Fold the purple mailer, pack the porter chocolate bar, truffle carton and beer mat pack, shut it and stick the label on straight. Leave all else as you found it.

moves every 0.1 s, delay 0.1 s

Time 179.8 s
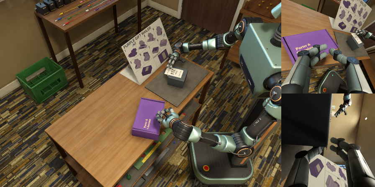C550 R547776539458499409513401495008t500486645i512513647m488511647e637741565 L527754429469553579573460556004t500511645i512490647m488490646e619752381

Rt500505500i500495500m500495500
Rt500505500i500495500m500496500
Rt500501499i500498499m500498499
Rt500505498i500496498m500496498
Rt500509495i500493496m500493496
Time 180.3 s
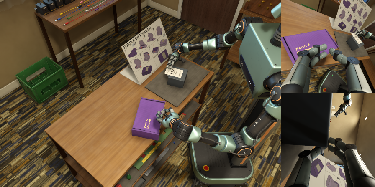C550 R547776540458499409513401495000t500492646i512508647m488506647e637741565 L527754430469553579573460556004t500511645i512490647m488490646e619752381

Rt500510495m500493497
Ri500492497m500492497
Ri500493497
Rt500509496
hold
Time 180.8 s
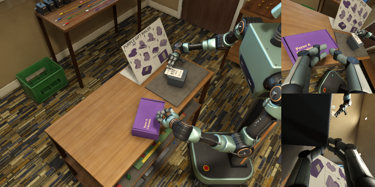C550 R547776539458499409513401495000t500493645i512507646m488505646e637741565 L527754429469553579573460556004t500511645i512490647m488490646e619752381

hold
hold
R501499500
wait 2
R502493500501500501500
R503487500501500503500
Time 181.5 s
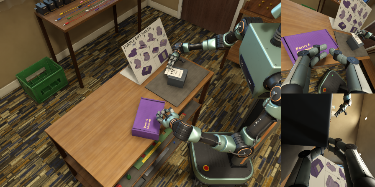C550 R547776539458499409513401495000t500493645i512507646m488505646e637741565 L527754429469553579573460556004t500511645i512490647m488490646e619752381

R504482499503500508500
R504483499505500514500
R505483499506500517500
R506483498506500517500
R507479497506500516500
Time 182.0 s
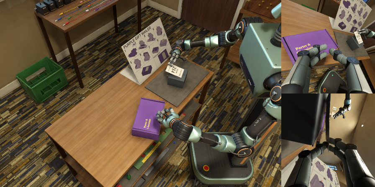C550 R548768539458498409532406488000t500493645i512506646m488505647e642738569 L527754430469553579573460556004t500511645i512490647m488490646e619752381

R507475497505500513500
R505470495 L501499499
R502468491
R494477479499499500500
R486487466499498500500
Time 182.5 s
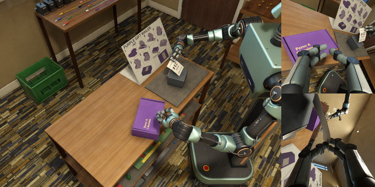C550 R550754536459497409545413482000t500493645i512506646m488505647e648731577 L527754430469553579573460556004t500511645i512490647m488490646e619752381

R479495455499497500500
R476499451
R475500450500498499500
R476500450501498499500
R476500451501497499500
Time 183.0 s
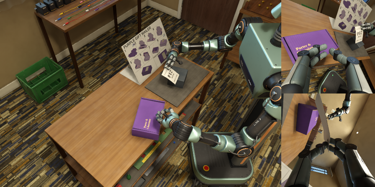C550 R538753513463496407545412486000t500493645i512506646m488505647e640743563 L527754429469553579573460556004t500511645i512490647m488490646e619752381

R477501452
R476501450500498499500
R477501451500497499500
R476500451
R476500451501498499500
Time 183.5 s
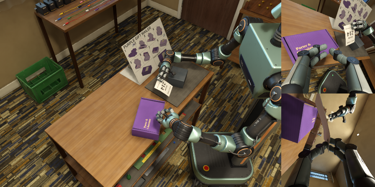C550 R525754488467496406545412488000t500493645i512506646m488505647e625752540 L527754429469553579573460556004t500511645i512490647m488490646e619752381

R476501451501497499500
R476500451
R476500450500498500500
R478501455500498499500
R486500471i500494498m500491496
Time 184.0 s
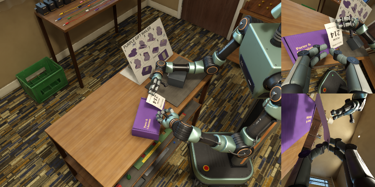C550 R512755462472496404545411490000t500493645i512506646m488505647e610750519 L527754429469553579573460556004t500511645i512490647m488490646e619752381

R496499490
hold
hold
hold
hold
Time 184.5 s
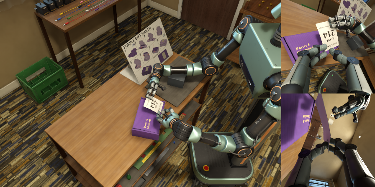C550 R510755457472497404544411490000t500493645i512507646m488505646e605748514 L527754429469553579573460556004t500511645i512490647m488490646e619752381

R500500501
R500499502
hold
hold
hold
R502506495499501497500 L503502515
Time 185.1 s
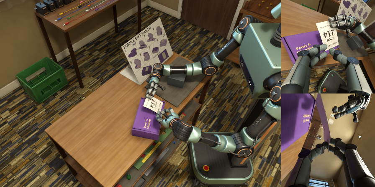C550 R509755458472497404544411490000t500493645i512507646m488505646e605747515 L527754429469553579573460556004t500511645i512490647m488490646e619752381

R502513490498501494500 L504505528
R500516492498501495500 L502508532
R497514497499501497500 L499510528
R497514500 L498513525
R498513501 L497515521
